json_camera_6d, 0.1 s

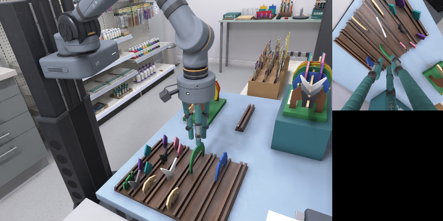R 96 79 693, 9 86 50, -85 -19 49, 28. Base. Camera 1342, -9 -86 -49
{"arm": {"position": [0.096, 0.079, 0.693], "rotation": [-0.514, 0.469, -0.718, -0.853, -0.187, 0.488], "gripper": 0.028}, "base": [0.000, 0.000, 0.000]}

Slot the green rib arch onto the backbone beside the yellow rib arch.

{"arm": {"position": [0.096, 0.084, 0.696], "rotation": [-0.515, 0.468, -0.718, -0.852, -0.188, 0.489], "gripper": 0.028}, "base": [0.000, 0.000, -0.001]}
